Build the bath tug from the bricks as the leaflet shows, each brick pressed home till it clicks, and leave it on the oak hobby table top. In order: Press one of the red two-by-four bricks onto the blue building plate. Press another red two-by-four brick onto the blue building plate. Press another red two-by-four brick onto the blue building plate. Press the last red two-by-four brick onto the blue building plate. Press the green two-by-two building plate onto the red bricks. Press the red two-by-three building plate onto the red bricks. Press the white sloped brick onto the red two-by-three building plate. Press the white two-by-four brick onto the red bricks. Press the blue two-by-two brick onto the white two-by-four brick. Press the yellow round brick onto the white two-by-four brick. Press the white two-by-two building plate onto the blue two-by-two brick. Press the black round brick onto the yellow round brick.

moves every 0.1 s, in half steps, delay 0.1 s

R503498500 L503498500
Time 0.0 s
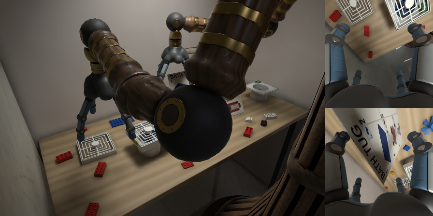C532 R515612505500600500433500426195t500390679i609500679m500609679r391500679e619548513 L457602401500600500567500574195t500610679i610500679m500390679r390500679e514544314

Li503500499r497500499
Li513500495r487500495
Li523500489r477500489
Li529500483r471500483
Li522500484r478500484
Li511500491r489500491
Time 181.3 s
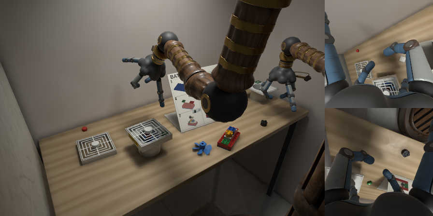C532 R652641508500600501401500489041t500470663i646500658m500530663r357500660e662566404 L473614494449577538559499581042t500531663i646500657m500469663r354500658e540564368

L502586513508490514500
L504578505
L504552500501500503500
L504524497
hold
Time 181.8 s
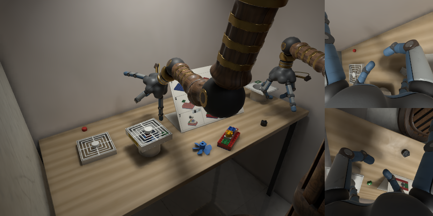C532 R652641508500600500401500489041t500470663i646500658m500530663r357500660e662566404 L473632497440571538553500585042t500531663i646500657m500469663r354500658e539564370

L502502496
hold
hold
hold
L492502507
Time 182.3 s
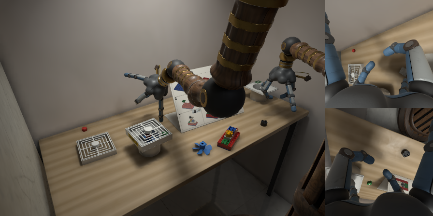C532 R652641508500600500401500489041t500470663i646500658m500530663r357500660e662566404 L473633497440571538554500584042t500531663i646500657m500469663r354500658e539564370

L482510515
L479522518
L483534514
L492528507
L498518499
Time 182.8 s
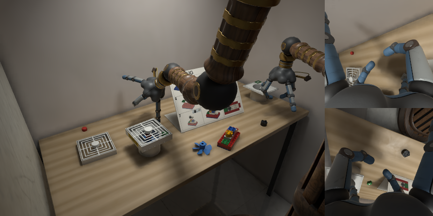C532 R652641509500600500401500489041t500470663i646500658m500530663r357500660e662566404 L469640501440571538553500585042t500531663i646500657m500469663r354500658e535562377

L499510497
L500508496r498501498
L500508496r498501498
L497508496r498501498
L495506497503502504500r496501496
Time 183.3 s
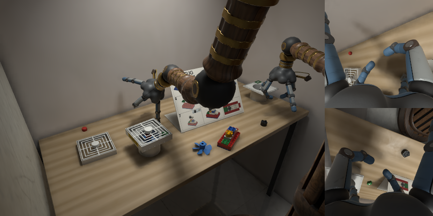C532 R652641508500600501401500489041t500470663i646500658m500530663r357500660e662566404 L469641502442572537554500584042t500531663i646500657m500469663r355500658e535561378

L490504497503506504500
L480504498503516504500
L470504502504528505500r499499499
L467502502504532505500r499499499
L470500502503530504500r499498499
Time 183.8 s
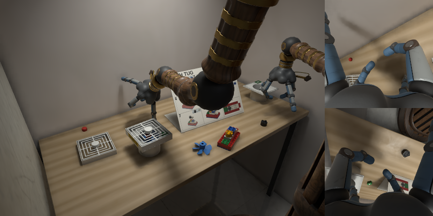C532 R652641508500600500401500489041t500470663i646500658m500530663r357500660e662566404 L464641503449572547568500573042t500531663i646500657m500469663r354501657e533562375

L477500501503522504500
L487500500504514505500r499498499
L495498497
L496496498
L496492498r500499498
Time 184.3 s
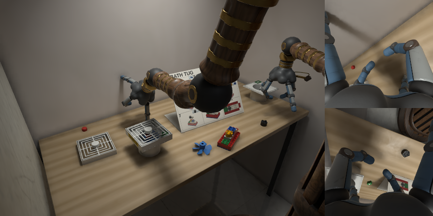C532 R652641508500600500401500489041t500470663i646500658m500530663r357500660e662566404 L461641504454571553575500566042t500531663i645500658m500469663r354500657e532562373

L499486497r500499498
L499478497e494500494
L502472496498500499500r495501496
L505468491494496494500r495501496
L514468487490490490500
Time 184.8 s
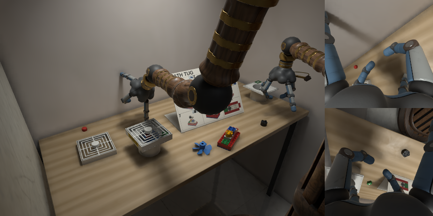C532 R652641508500600501401500489041t500470663i646500658m500530663r357500660e662566404 L461635503454572552575500566042t500531663i646500658m500469663r355500659e532563372

L520476479484484484500r499500498
L524488472477480479500
L526496469476478473500
L528498470477478471500
L527498467477478471500r500500501
